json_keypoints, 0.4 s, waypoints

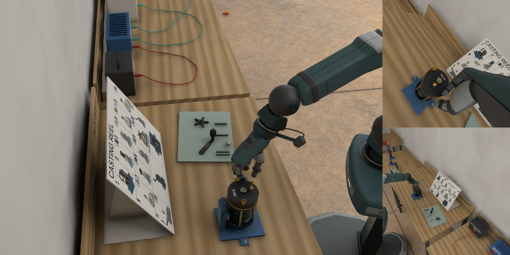R 467 294 153, -13 -9 -99, 82 55 -16, 5, tips 15 32 124, 16 60 125, 7 44 74. Base. Camera 458 1037 969, 17 -73 -66, -97 -22 0
{"arm": {"points": [483.0, 304.7, 272.0, 457.3, 287.3, 155.4, 477.6, 301.1, 151.5], "thumb": [15.1, 31.9, 124.2], "index": [15.6, 59.9, 124.9], "middle": [6.5, 43.6, 74.1]}, "base": [0.0, 0.0, 0.000]}

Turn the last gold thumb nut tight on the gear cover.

{"arm": {"points": [481.6, 309.6, 272.4, 454.7, 291.6, 156.1, 476.5, 306.3, 151.8], "thumb": [15.1, 32.4, 124.3], "index": [15.6, 63.2, 125.8], "middle": [5.7, 43.5, 73.8]}}
